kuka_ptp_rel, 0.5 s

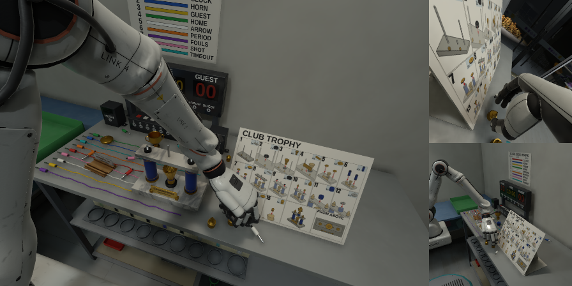R joints 16 21 124 -70 54 113, 473 -253 57, 0 0 -100, -17 -98 0, 38, tips 21 37 176, 33 96 178, 9 97 178, -14 57 94, -30 55 84. Torso joints 574. Base. Camera 92 -240 634, 77 16 -62, 26 -96 8

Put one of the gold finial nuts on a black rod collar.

PTP_REL {A1 -0.05, A2 4.64, A3 -0.16, A4 -2.93, A5 -2.81, A6 6.20}
